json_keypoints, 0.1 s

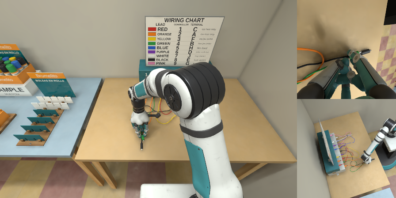R 443 226 866, -30 -7 -95, -50 86 9, 21, tips 0 25 105, 17 -8 153, 11 16 153, 5 -11 124, 23 9 79. Base. Head 0 45. Camera 23 188 1557, 71 0 -71, 0 -100 0
{"arm": {"points": [478.1, 234.7, 980.8, 452.9, 208.8, 864.5, 432.3, 244.1, 868.4], "thumb": [0.0, 24.6, 105.1], "index": [17.4, -8.0, 153.3], "middle": [11.0, 16.0, 153.2], "ring": [4.6, -10.5, 124.5], "little": [23.4, 9.4, 78.5]}, "base": [0.0, 0.0, 0.000], "head": [0.001, 0.785]}

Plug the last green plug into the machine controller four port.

{"arm": {"points": [490.6, 237.3, 983.9, 467.8, 210.0, 867.1, 445.1, 248.8, 871.2], "thumb": [0.0, 27.7, 99.9], "index": [14.4, -2.5, 151.0], "middle": [11.6, 9.1, 151.3], "ring": [12.0, -16.9, 112.7], "little": [21.1, 6.9, 91.7]}}
